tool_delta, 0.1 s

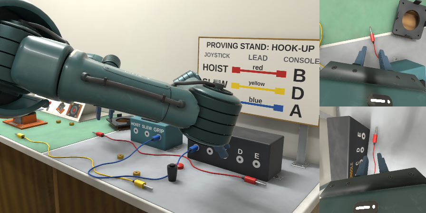R 173 314 846, 50 85 16, -29 34 -89, 27. L -202 312 1189, -18 91 36, 90 1 43, 36. Base. Camera 406, 0 23 97, 100 0 0

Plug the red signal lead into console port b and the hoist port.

R512507516494507517500 L520495521507501483500 B500500500
